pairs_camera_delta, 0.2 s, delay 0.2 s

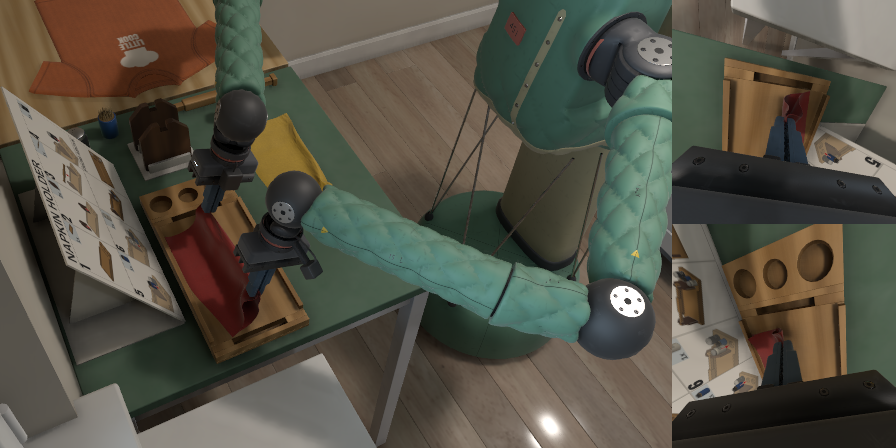R -235 -36 1359, -36 70 61, 81 -10 58, 2. L -137 109 1249, -35 70 62, -81 10 -58, 3. Base. Camera 1129, 6 -63 -77

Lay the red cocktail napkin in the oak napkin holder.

R: position x=+24 y=+13 z=+37 rotation rx=-2.8 ry=-4.2 rz=+3.2 grip=-2 | L: position x=+24 y=+12 z=+37 rotation rx=-2.8 ry=-4.5 rz=+3.3 grip=-1 | base forward=+0 left=+0 turn_left=+0.0
